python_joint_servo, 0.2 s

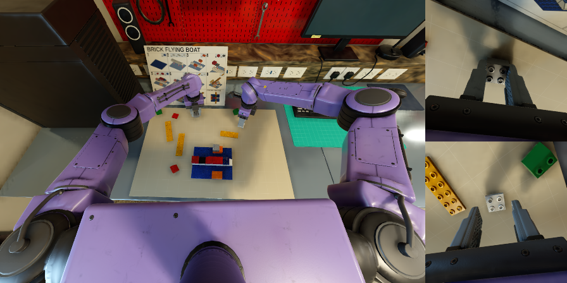R joints 93 32 63 83 75 78 -38, 553 -170 60, -1 0 -100, 90 -43 -1, 48. L joints 78 7 80 43 -65 -87 -107, 626 81 31, 0 0 -100, 17 -99 0, 31. Torso joints 837. Base. Head -1 63. Camera 113 -1 683, 45 -1 -89, -2 -100 0
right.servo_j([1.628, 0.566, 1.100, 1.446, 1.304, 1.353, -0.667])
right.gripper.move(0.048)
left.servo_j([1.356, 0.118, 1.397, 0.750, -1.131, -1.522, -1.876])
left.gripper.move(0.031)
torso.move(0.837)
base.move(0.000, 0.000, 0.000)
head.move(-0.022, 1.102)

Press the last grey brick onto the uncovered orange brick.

right.servo_j([1.627, 0.565, 1.100, 1.447, 1.303, 1.351, -0.665])
left.servo_j([1.374, 0.189, 1.428, 0.900, -1.155, -1.561, -1.789])
left.gripper.move(0.000)
torso.move(0.839)
head.move(-0.022, 1.100)
